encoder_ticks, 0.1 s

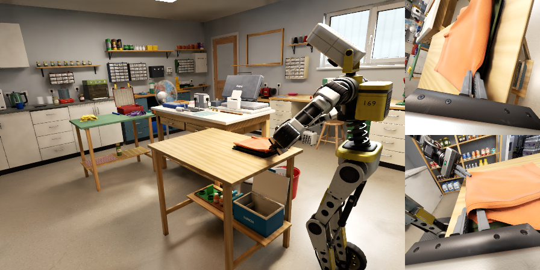R joints 30 50 -64 87 -37 49 -109, 385 -97 49, 4 96 -28, 100 -3 2, 18. L joints 31 59 -80 125 -11 -35 -2, 385 114 57, 67 -49 -56, -64 2 -77, 5. Torso joints 458. Base. Camera -259 1358 549, 67 -69 -27, -72 -69 -5
2386,2612,1318,3037,1625,2601,808,18,2398,2719,1141,3465,1926,1646,2024,5,458,0,0,2048

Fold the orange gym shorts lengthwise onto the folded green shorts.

2387,2616,1316,3037,1623,2603,813,18,2399,2719,1140,3465,1929,1644,2024,0,458,0,0,2048
